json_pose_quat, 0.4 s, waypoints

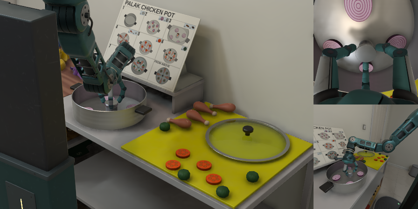R 510 190 53, 0 0 -100, 11 -99 0, 56, tips 0 -36 152, 32 18 152, -32 18 152. Base. Camera -947 -932 978, 76 47 -46, 53 -85 1
{"arm": {"position": [0.510, 0.190, 0.053], "rotation": [0.001, -0.999, -0.053, -0.001], "gripper": 0.056, "thumb": [0.000, -0.036, 0.152], "index": [0.032, 0.018, 0.152], "middle": [-0.032, 0.018, 0.152]}, "base": [0.000, 0.000, 0.000]}

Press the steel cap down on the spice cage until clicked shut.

{"arm": {"rotation": [0.004, -0.999, -0.051, 0.000], "gripper": 0.037, "thumb": [0.000, -0.031, 0.152], "index": [0.025, 0.014, 0.151], "middle": [-0.026, 0.015, 0.151]}}
